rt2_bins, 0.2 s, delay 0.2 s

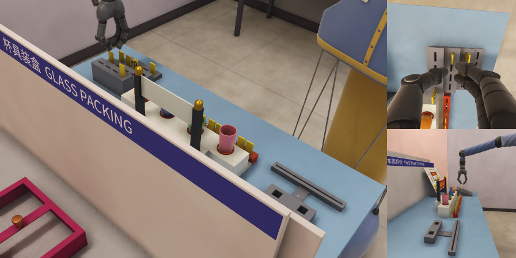R 767 -608 147, -1 0 -100, -97 -26 1, 12, tips 0 -19 176, 15 16 178, -15 16 178. Base. Camera 1329 680 942, -45 -61 -65, -83 56 6

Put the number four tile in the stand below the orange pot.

0 128 127 126 128 128 128 234 128 128 128 128 128 128 128 128 128 128 128 128
